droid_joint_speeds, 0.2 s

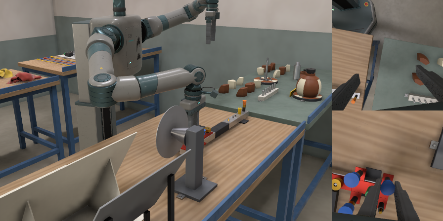R joints 58 62 -60 110 -103 96 57, 536 -398 91, 0 0 -100, -24 -97 1, 29. L joints 112 68 -83 120 -68 109 -123, 447 376 370, 0 0 -100, 0 100 0, 128. Torso joints 766. Base. Camera 830 -1605 648, -30 89 -33, 95 31 -1

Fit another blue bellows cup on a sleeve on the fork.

[-0.01, 0.02, 0.01, 0.01, 0.02, -0.03, -0.02, 0.60, 0.00, 0.00, 0.00, 0.01, 0.00, 0.00, 0.01, 0.00, 0.001, 0.000, 0.000, 0.00]
